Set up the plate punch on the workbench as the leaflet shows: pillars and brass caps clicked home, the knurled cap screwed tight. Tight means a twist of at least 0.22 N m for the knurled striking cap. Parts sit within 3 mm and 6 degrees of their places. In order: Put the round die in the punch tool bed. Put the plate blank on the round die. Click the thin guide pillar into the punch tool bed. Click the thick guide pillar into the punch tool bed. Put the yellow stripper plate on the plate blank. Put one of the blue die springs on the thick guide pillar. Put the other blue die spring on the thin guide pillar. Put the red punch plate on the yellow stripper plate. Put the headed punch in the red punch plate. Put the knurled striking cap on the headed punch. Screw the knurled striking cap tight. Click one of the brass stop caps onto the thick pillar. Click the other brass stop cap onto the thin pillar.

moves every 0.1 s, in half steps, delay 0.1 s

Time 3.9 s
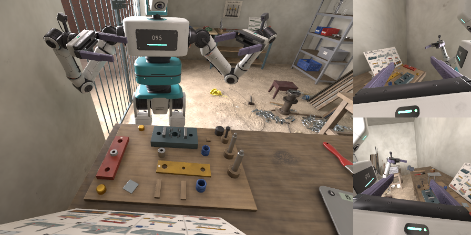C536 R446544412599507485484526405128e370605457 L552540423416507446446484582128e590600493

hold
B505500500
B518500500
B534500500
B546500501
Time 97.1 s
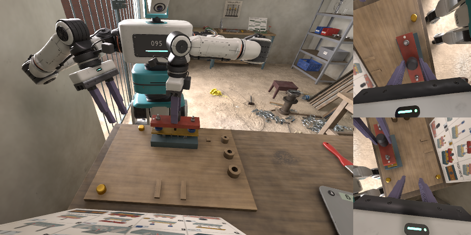C536 R453585355533593484458499409047e373562394 L502597372500600500507500600048e571538398

L500500500500394500500
L500500500500394502500
L500500500500394502500
L500500500500394500500
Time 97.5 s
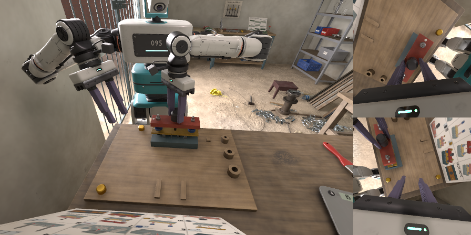C536 R453585355533593484458499409047e373562394 L502597372500600500433500574048e572536399

L500500500500392500500
L500500500500392500500e498484502
L500500500500394500500
L500498500500394500500
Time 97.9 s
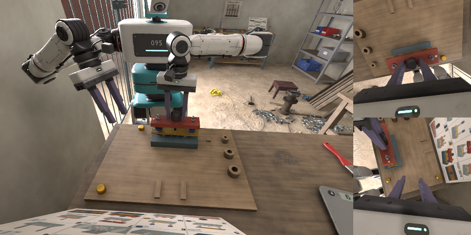C536 R453585355533593484458499409047e373562394 L502597372500600500400500502048e572533399

L500500500500394500500
L500500500500392500500
L500500500500392502500
L500500500500394502500
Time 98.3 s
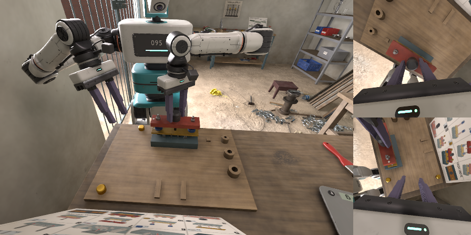C536 R453585355533593484458499409047e373562394 L502597372500600500429500429048e571531400

L500500500500394500500e497482504
L500500500500404500500
L500500500500442500500
hold
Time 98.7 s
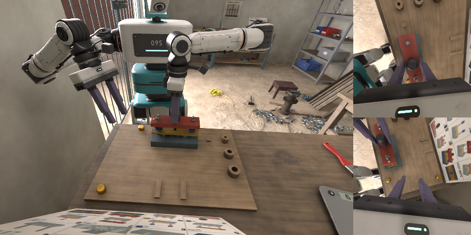C536 R453585355533593484458499409047e373562394 L502597372500600499494499400048e571528400

L500500500502498500500
L500500500502500500460
L500500500500500500460
L500500500500500500460
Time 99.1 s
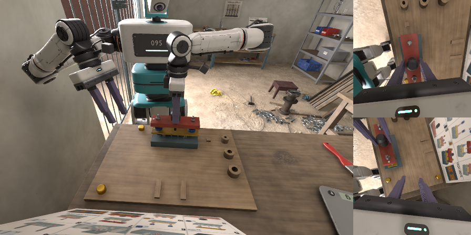C536 R453585355533593484458499409047e373562394 L502597372500600500498500400048e571528400

L500500500500502500460
L500500500500502500490
L500500500500500500490
L500500500500510500490
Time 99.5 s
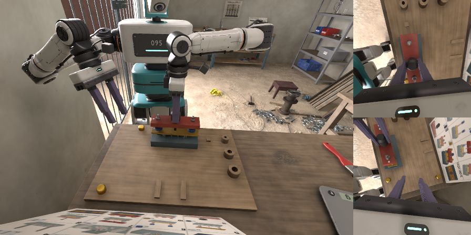C536 R453585355533593484458499409047e373562394 L502597372500600500497500400037e571528400

L500500500500548500500
L500500500500586500500
L500500500500602500500
L500500500500606500500
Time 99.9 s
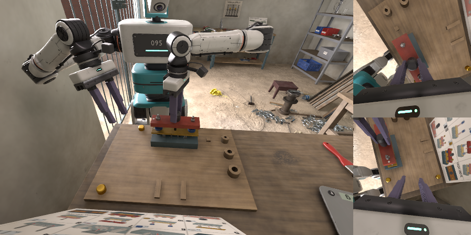C536 R453585355533593484458499409047e373562394 L502597372500600500455500411037e571529400

L500500500498606500500
L500500500498606500500
L500500500500606500500
L500500502500606500500e502502500
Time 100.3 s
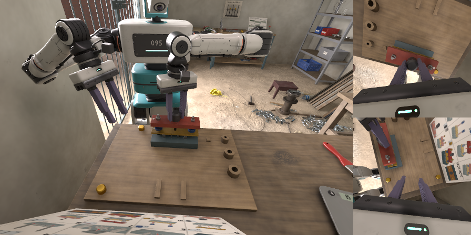C536 R453585355533593484458499409047e373562394 L502597372500600500405500470037e571533399

L500500502500604500500
L500500502500604500500
L502500500500606500500
L502500500500606500500
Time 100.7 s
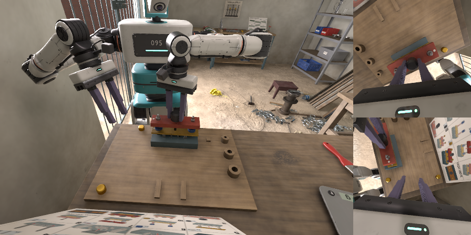C536 R453585355533593484458499409047e373562394 L501597372500600500412500547037e571534399

L502500500500606500500
L502500500500606500500
L502500500500606500500
L502500500500606500500
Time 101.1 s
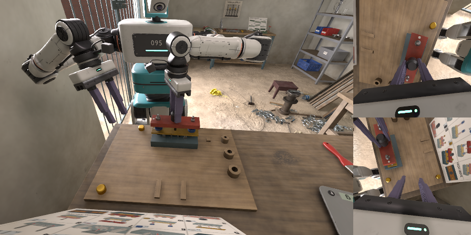C536 R453585355533593484458499409047e373562394 L501597372500600500472500596037e571537399

L502500500500606500500
L502500500500606500500e500502500
L502500500500604500500
L502500500500594500500
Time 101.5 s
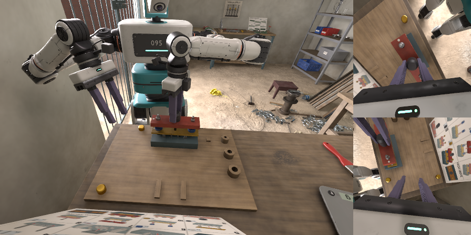C536 R453586355533593484458499409047e373562394 L501597372500600500550500587037e571538398

L502500500500558500500
hold
hold
L502500500498504500515
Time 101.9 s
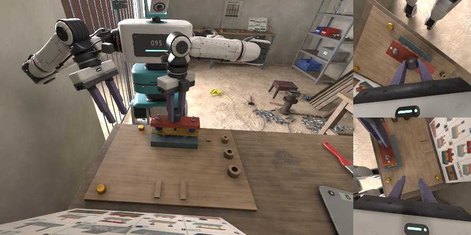C536 R453585355533593484458499409047e373562394 L501597372500600500576500565037e571539398

hold
hold
hold
hold
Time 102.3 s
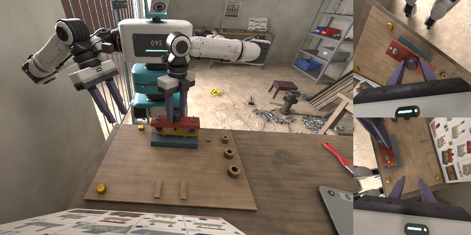C536 R453585355533593484458499409047e373562394 L502597372500600500576500564052e571539398

R501504506 L498492498500500500500
R504512515 L498480498
R511526532 L505466497502496502500
R518542550 L512454490503488505528
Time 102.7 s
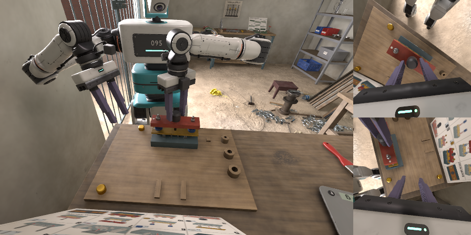C536 R454587357533593483458499409047e373562394 L502594372500600500576500564052e571538398

R522556563 L520462479505478507500
R525564571 L527484472507470509500
R526566575 L532502469509468510500
R528566576 L532508467509468510500
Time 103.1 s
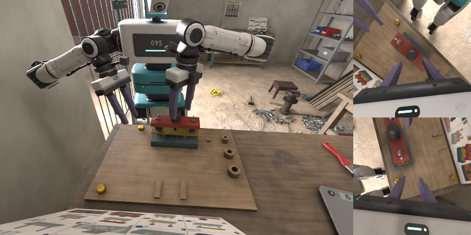C536 R459600372533593483458499409047e371568397 L506588367494600504564501577080e574536400

R523564567 L530508467508466512500
R519562554 L530506467506466511500
R512550535 L530506467506468513500
R506534515 L528508466504468513500
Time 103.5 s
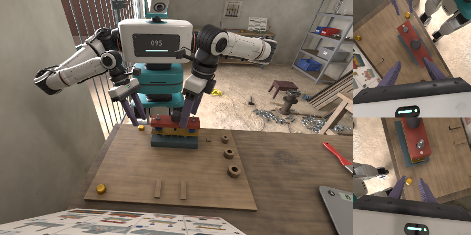C536 R464614385533593483458499409047e371576401 L513589360484598507542501591080e579540403

R499518504 L528508466504466513500
R500508502 L530506465504466513500
R500502500 L530506465502468512500
L528506464500468512500
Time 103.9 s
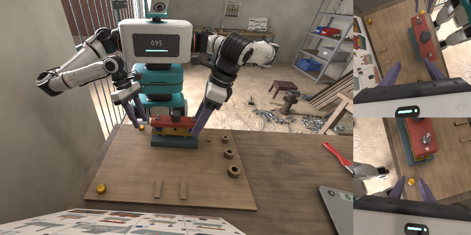C536 R464617386533593484458499409047e371579402 L520591352472596505518500598080e584543406

L531506463500466514500
L531506463500466514500
L528518464500470512500
L526532468498472512500
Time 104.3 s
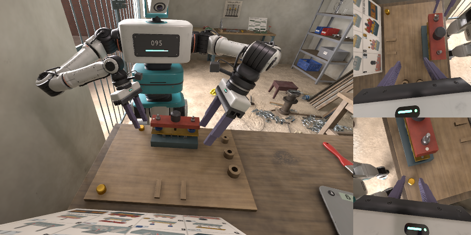C536 R464617386533593484458499409047e371579402 L526593344462593497493500600080e588546409

L518538477499480508500e516512515
L510534489499490504500e509510510
L503520496
hold
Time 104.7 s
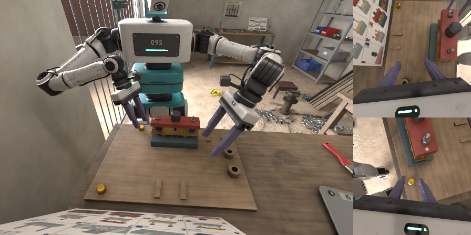C536 R464617386533593483458499409047e371579402 L529600340458591492481500598080e591549412

hold
hold
R500506500 L500500502
R500514500502500500500
R500524502
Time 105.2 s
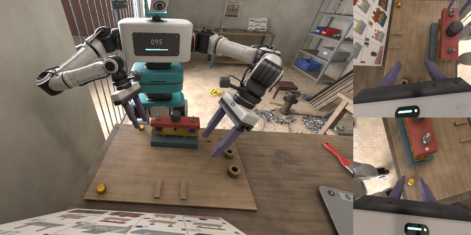C536 R464618386533593484458499409047e371579403 L529600340458591492481500598080e591550412

R500528502
R500522500
R500516500
hold
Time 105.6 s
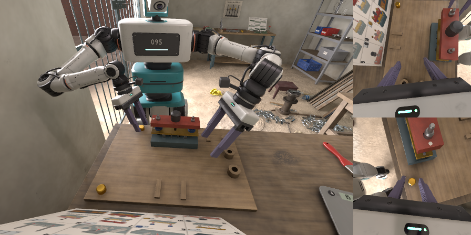C536 R464623386533593484458500409047e370581405 L529600340458591492481500598080e591550412

R500502500
R500500500
R500500500500500500468
hold
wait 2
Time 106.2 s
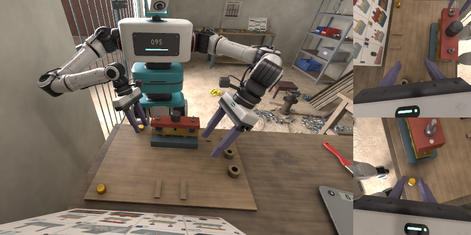C536 R464624386533593484458500409047e370581405 L529600340458591492481500598080e591550412

hold
hold
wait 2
R500490500500502500500
R500474500
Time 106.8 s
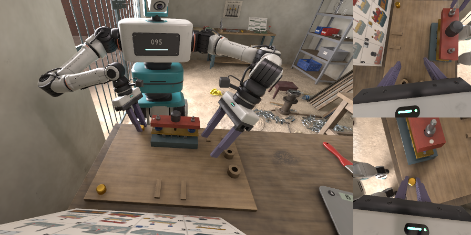C536 R464624386533593484458500409026e370581405 L529600340458591492481500598080e591550412

R502452500500504500500
R505434497500508500500
R512418492500510502500
R518412487502512502500
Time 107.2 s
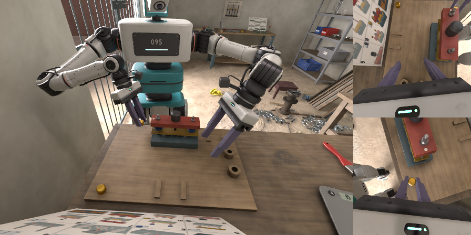C536 R465614386532593483454500411026e372578401 L529600340458591492481500598080e591550412

R534418477502516500500e557448441
R548428468500520500500e561432441
R560438459500522500500e566420448
R564448456498524500500e565432460
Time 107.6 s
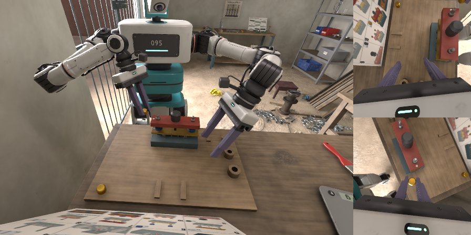C536 R471597381529594480444500417026e384566389 L529601340459591492481500598080e591550412

R559464461498522498500e559452473
R548482468498520498500e541456483
R528500480498512498500e524476492
R509510493498506498500e506496499
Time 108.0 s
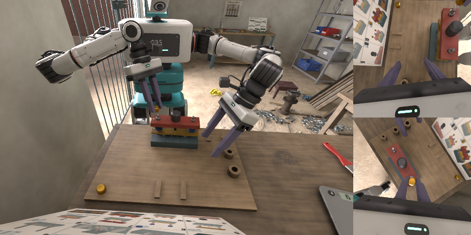C536 R484589373525593475431500428026e397553382 L529601340458591492481500598080e591550412

R502510500
R500504500500500500500
hold
hold
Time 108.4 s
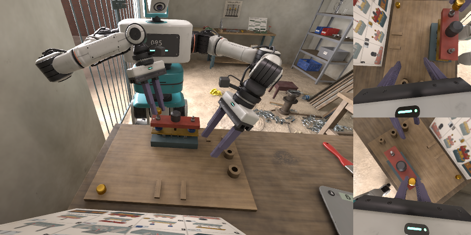C536 R485590372525593474429500430026e398553381 L529600340458591492481500598080e591550412

hold
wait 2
R498504500
R498510500498500500500
R498516502
